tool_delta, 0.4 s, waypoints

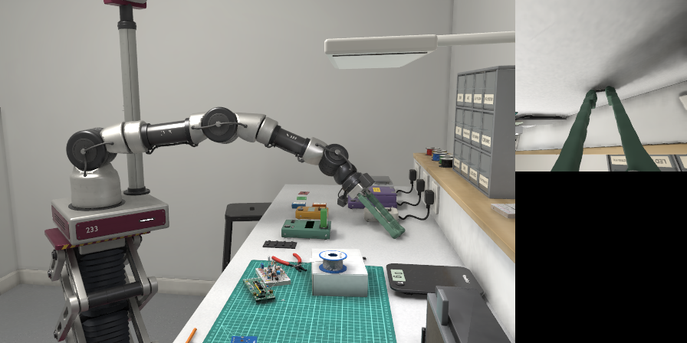R 366 371 1202, 59 68 -44, 59 1 81, 18. Camera 390, 0 17 99, 100 2 0

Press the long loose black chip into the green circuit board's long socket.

R493499494500500500498
